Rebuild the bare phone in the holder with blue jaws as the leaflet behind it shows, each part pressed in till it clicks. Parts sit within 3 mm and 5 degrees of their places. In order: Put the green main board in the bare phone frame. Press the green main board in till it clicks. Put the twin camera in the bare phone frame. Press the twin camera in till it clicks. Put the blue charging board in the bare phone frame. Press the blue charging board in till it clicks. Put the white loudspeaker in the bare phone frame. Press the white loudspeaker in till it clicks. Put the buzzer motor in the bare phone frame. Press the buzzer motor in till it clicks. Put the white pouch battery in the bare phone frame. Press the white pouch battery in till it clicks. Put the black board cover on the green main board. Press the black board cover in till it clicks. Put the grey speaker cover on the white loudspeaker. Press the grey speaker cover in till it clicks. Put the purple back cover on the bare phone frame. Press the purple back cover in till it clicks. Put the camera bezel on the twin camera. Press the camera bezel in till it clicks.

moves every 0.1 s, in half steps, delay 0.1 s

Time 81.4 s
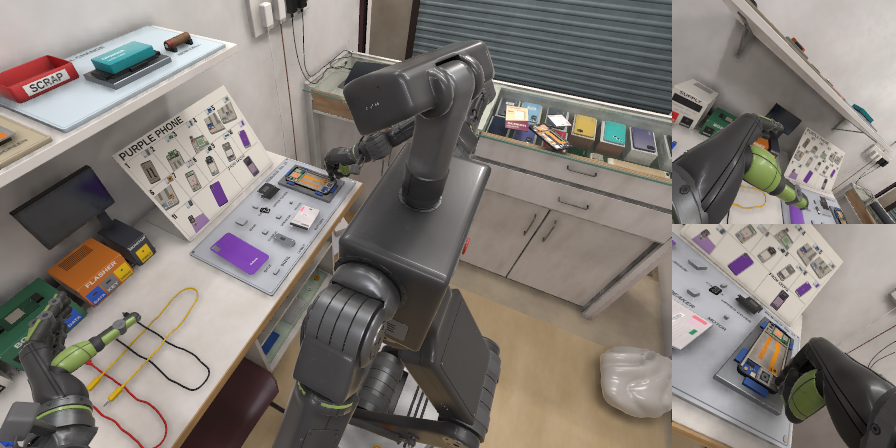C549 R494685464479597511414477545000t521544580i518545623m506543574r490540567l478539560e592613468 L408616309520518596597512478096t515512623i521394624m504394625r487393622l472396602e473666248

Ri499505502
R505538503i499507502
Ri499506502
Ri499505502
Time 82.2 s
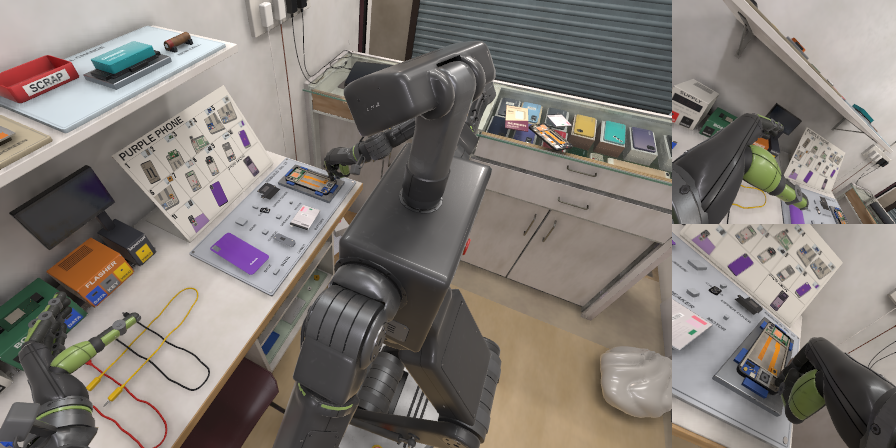C549 R494685464479597512414476544000t521544580i518543623m506543574r490540567l478539560e592613468 L407616309520518596597511478096t515512623i521394624m504394625r487393622l472396602e473666248

Ri498509503
Ri498510503
Ri498511503
hold
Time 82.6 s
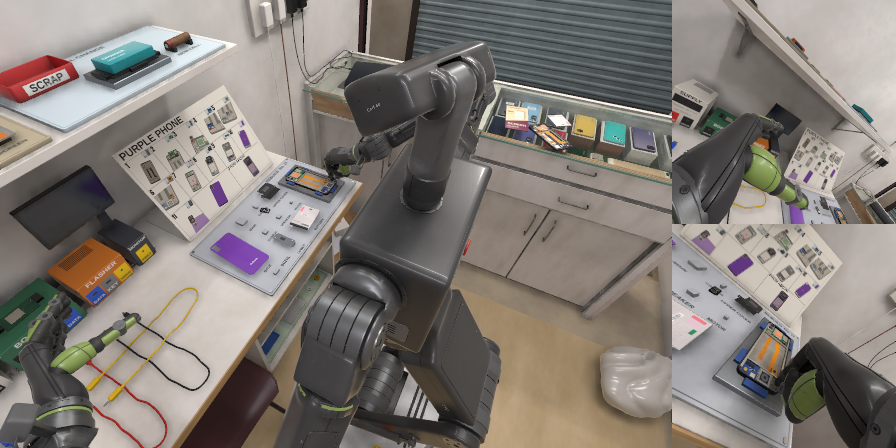C549 R494685464479597512414476544000t521544580i518544623m506543574r490540567l478539560e592613468 L408616309520518596597512478096t515512623i521394624m504394625r487393622l472396602e473666248

Ri498512504
Ri497514505
R506530501i498512504
R507516499i498513504
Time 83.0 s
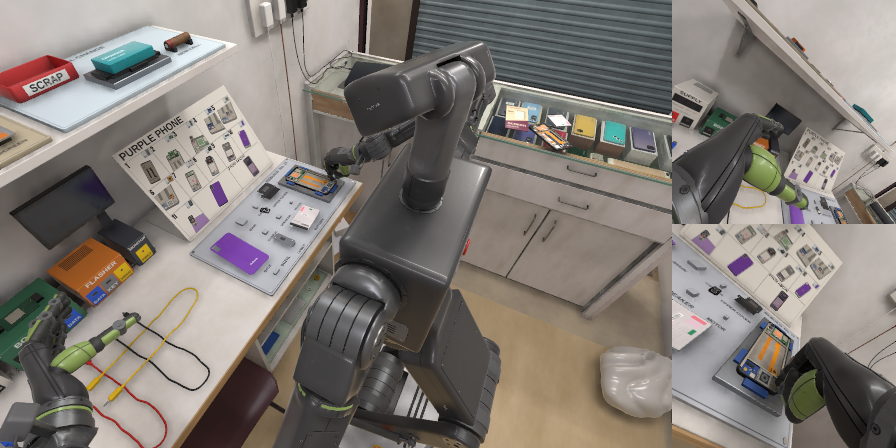C549 R494685464479597512414476544000t521544580i518544623m506543574r490540567l478539560e592613468 L408616309520518596597512478096t515512623i521394624m504394625r487393622l472396602e473666248

R503498499
R503480499
R500474500i499502501
R501480498i500496499
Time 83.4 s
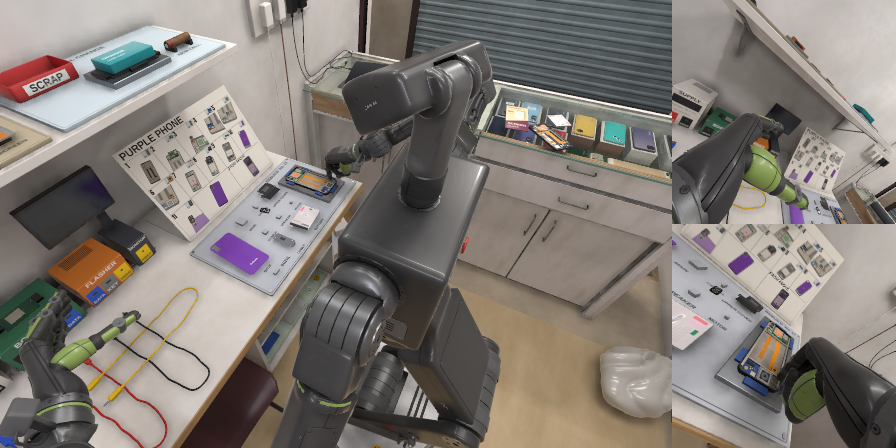C549 R495684463481598510413479545000t521544580i516556626m506543574r490540567l478539560e593611467 L407616310520518596597511478096t515512623i521394624m504394625r487393622l472396602e473666248

Ri501494499
hold
Ri501496499
Ri501496499
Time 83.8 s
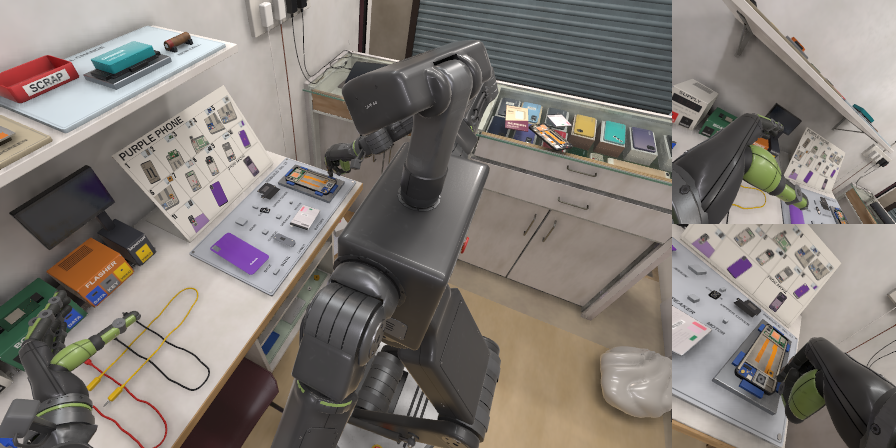C549 R495681463481598510413479545000t521544580i517552626m506543574r490540567l478539560e593610467 L407616310520518596597511478096t515512623i521394624m504394625r487393622l472396602e473666248

hold
R504496505
R506494510
R504494509
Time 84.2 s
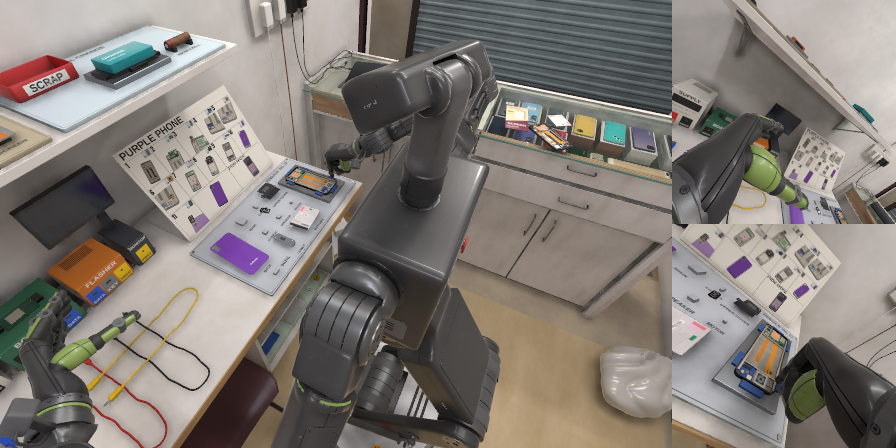C549 R495681463481598510413479545000t521544580i518548625m506543574r490540567l478539560e594610467 L407616310520518596597511478096t515512623i521394624m504394625r487393622l472396602e473666248

hold
hold
hold
R499512488
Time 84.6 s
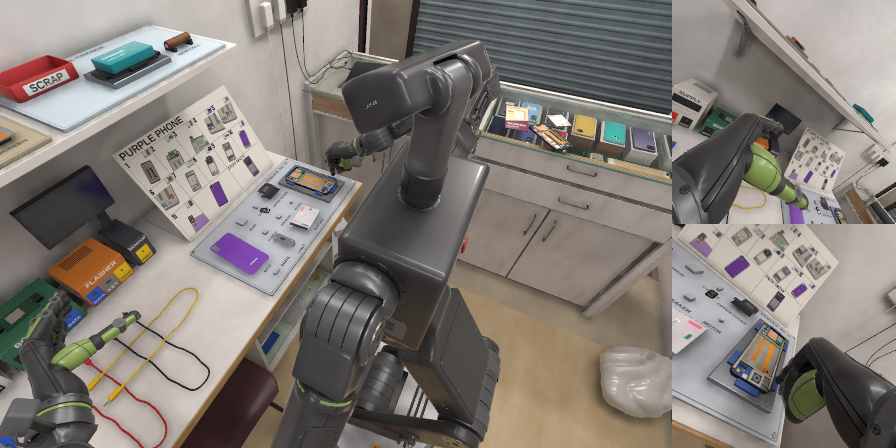C549 R496680464481598510413479545000t521544580i518548625m506543574r490540567l478539560e594608466 L407616310520518596597511478096t515512623i521394624m504394625r487393622l472396602e473666248

R499524479
R499524484
R500518496499500497500
R499508502
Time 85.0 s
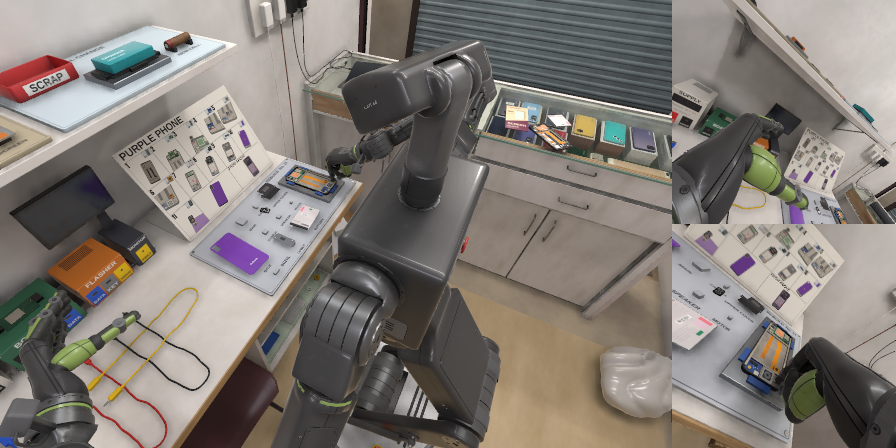C549 R496684462481598510413479545000t521544580i518548625m506543574r490540567l478539560e593611467 L407616310520518596597511478096t515512623i521394624m504394625r487393622l472396602e473666248

R498502504500500500500
R497500505
R497500505i499501500
hold
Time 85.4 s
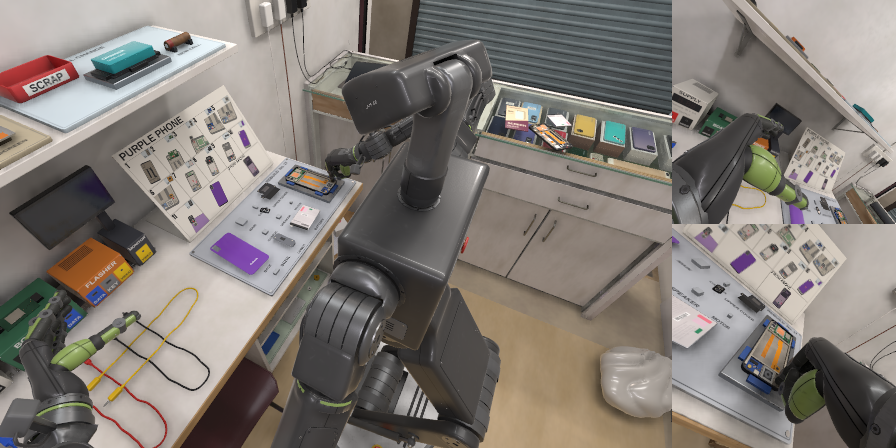C549 R495685462482598510413480545000t521544580i518547624m506543574r490540567l478539560e592612468 L407616310520518596597511478096t515512623i521394624m504394625r487393622l472396602e473666248

hold
hold
R502496501
R502494501i499503501
R499488502
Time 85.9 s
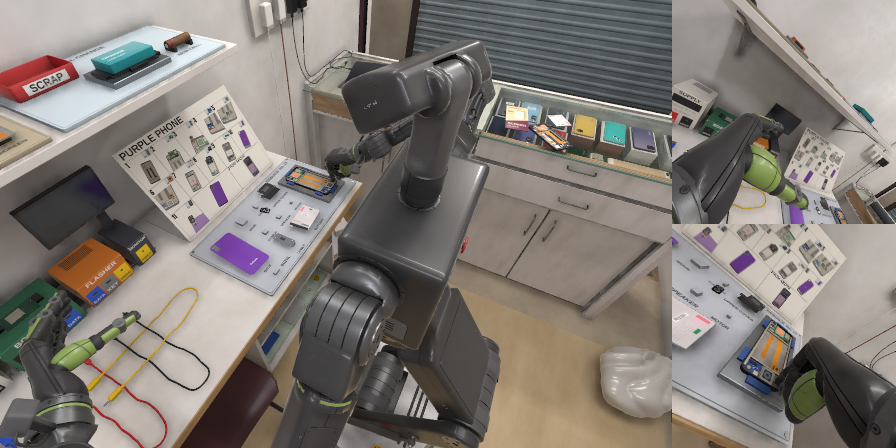C549 R495685463482598510413480546000t521544580i518546624m506543574r490540567l478539560e592612468 L407616310520518596597511478096t515512623i521394624m504394625r487393622l472396602e473666248

R500482500
R504480505
R506482510i500501500
R504488509
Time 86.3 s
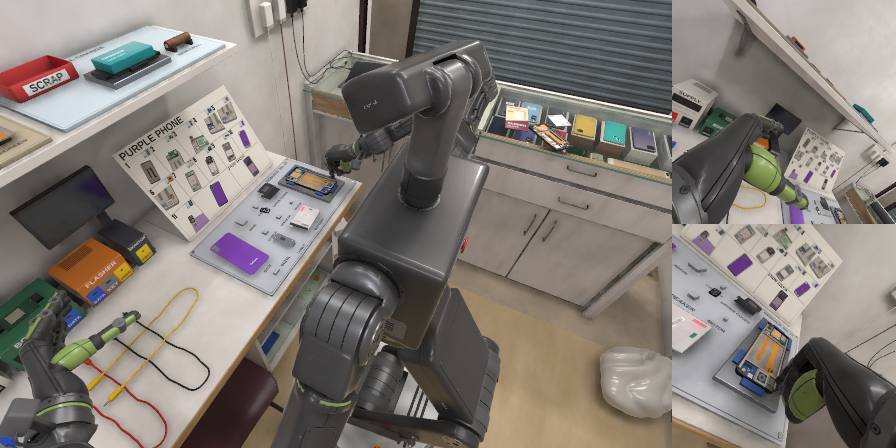C549 R496682463482598510413480546000t521544580i517547624m506543574r490540567l478539560e593610467 L407616310520518596597511478096t515512623i521394624m504394625r487393622l472396602e473666248

hold
Ri500502501
Ri500502501
R499502497
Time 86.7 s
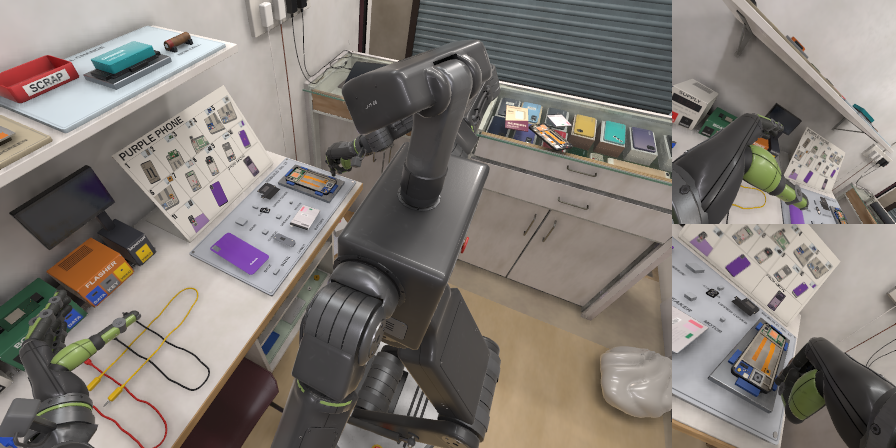C549 R496681464482598510413480545000t521544580i518546624m506543574r490540567l478539560e594609466 L407616310520518596597511478096t515512623i521394624m504394625r487393622l472396602e473666248

R499510488
R498520481
R497522485
R498516495
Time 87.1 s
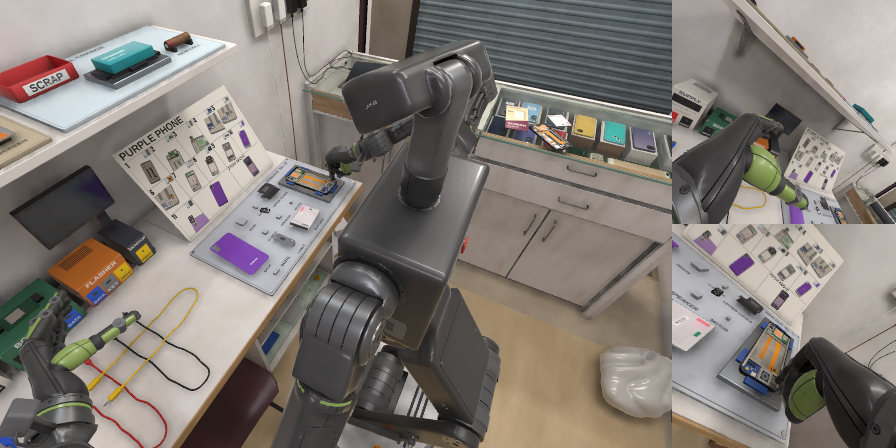C549 R496684462482598510413480545000t521544580i518548625m506543574r490540567l478539560e593611467 L407616310520518596597511478096t515512623i521394624m504394625r487393622l472396602e473666248

R500508500
R501502503
R500500504i499500500
R499500506
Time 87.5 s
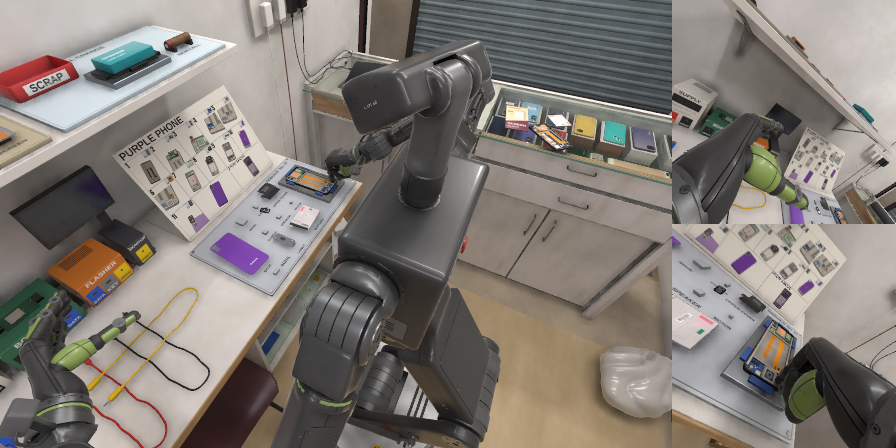C549 R495685462482598510413480545000t521544580i518547624m506543574r490540567l478539560e592612468 L407616310520518596597511478096t515512623i521394624m504394625r487393622l472396602e473666248

hold
R499500506i500501500
hold
Ri499502501
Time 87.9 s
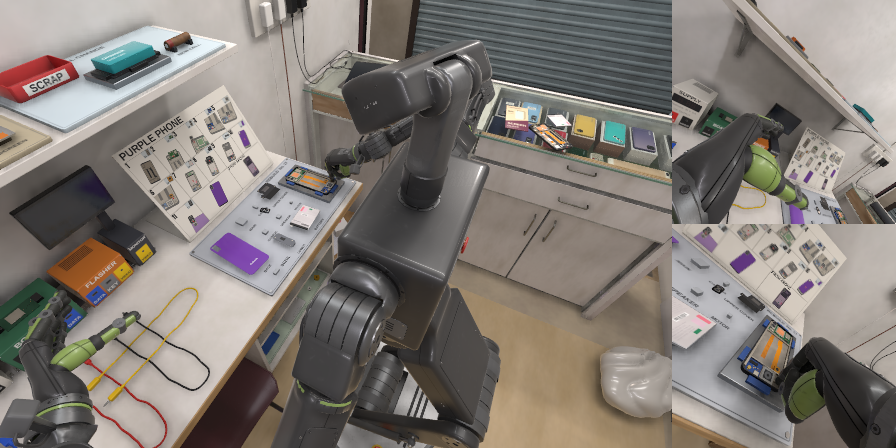C549 R495685463482598510413480545000t521544580i518546624m506543574r490540567l478539560e592612468 L407616310520518596597511478096t515512623i521394624m504394625r487393622l472396602e473666248

hold
Ri499503501
R502498501i499503501
R502496501
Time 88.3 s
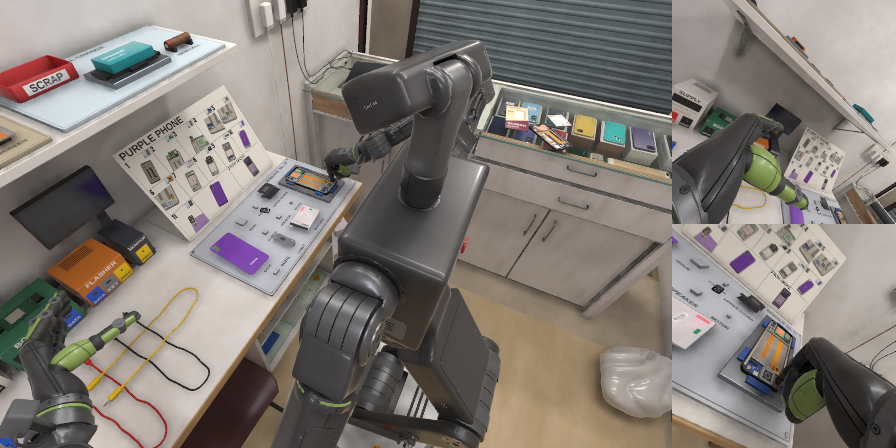C549 R495685463482598510413480545000t521544580i517547624m506543574r490540567l478539560e592612468 L407616310520518596597511478096t515512623i521394624m504394625r487393622l472396602e473666248

R499494502i499503501
R499488502
R502482501i499500500
R504480505i500498500
